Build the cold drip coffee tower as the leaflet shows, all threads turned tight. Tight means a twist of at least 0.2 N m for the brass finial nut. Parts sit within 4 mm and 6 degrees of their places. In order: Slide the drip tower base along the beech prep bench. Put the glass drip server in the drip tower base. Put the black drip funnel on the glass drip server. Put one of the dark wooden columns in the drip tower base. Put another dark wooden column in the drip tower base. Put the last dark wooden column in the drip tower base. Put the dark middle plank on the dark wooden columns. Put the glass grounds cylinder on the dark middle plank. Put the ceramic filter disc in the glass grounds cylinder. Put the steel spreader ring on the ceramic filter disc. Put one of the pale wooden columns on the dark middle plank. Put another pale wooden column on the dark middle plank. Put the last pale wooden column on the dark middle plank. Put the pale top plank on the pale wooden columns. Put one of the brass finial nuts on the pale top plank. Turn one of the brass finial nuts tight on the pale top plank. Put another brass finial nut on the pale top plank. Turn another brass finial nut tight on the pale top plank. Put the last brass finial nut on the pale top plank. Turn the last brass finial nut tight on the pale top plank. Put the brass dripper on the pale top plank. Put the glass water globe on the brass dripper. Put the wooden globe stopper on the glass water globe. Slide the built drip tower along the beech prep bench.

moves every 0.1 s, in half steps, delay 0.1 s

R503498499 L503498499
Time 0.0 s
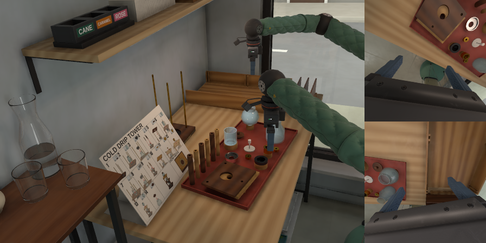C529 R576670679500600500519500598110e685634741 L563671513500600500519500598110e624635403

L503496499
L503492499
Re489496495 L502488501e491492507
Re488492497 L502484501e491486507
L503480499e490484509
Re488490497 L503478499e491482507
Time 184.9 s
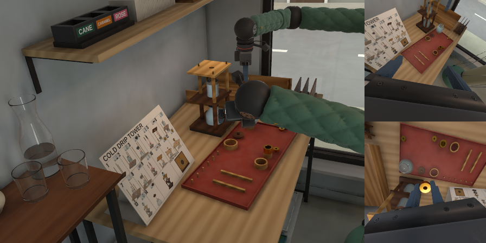C529 R553649608500600500498500400026e633611706 L533625475497564577600500503110e650607381

R456486560500438500500
R456486560500440500500e497490497
R455486562499438502500
R453486561499438502500
R454490559501440503500
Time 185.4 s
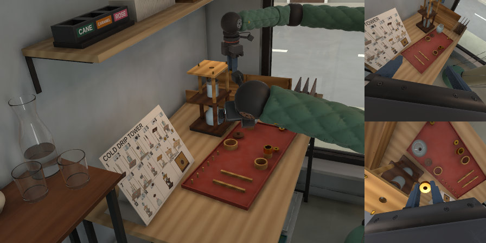C529 R541646623500600500551499414026e635609708 L533625476497564577600500503110e650607381

R452492558502442501500
R453494556500446500500
R452496554500448500500
R451498556499448502500
R450498557501448503500
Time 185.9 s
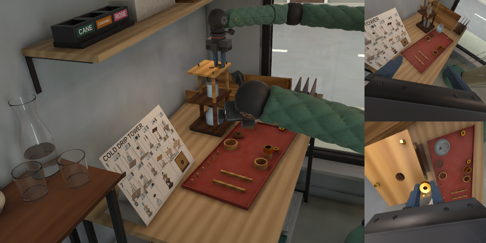C529 R527645638501600500586499450026e633607706 L533625476497564577600500503110e650607381

R449498561501448503500
R450496557500452500500
R451496556500456500500
R453496550499462502500
R457494547501468503500
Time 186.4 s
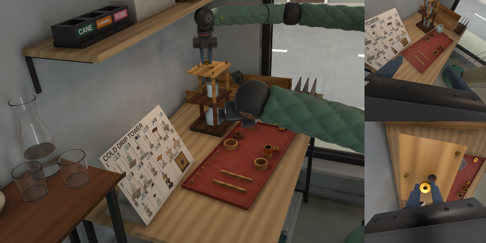C529 R515645651501600500599499487026e630606703 L533625476497564577600500503110e650607381

R467494538502476501500
R479496526502484501500
R490498513499492502500
hold
R504496502
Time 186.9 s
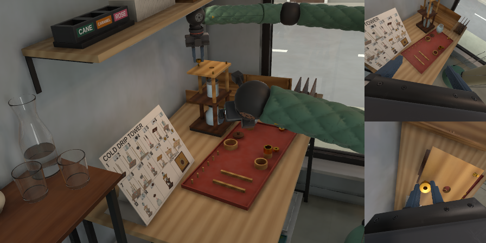C529 R506645659500600500600500507026e628605699 L533625475497564577600500503110e650607381

R504496502500500500500
hold
hold
hold
R504496502
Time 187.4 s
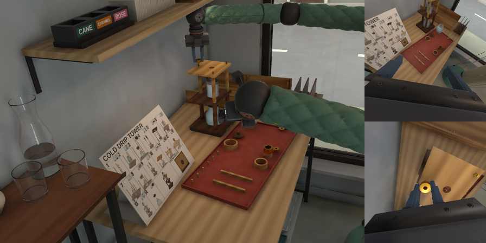C529 R506645659500600500600500507026e628605699 L533625475497564577600500503110e650607381

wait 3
R504504502
R504512502
R504516502
R504512502
R504506502
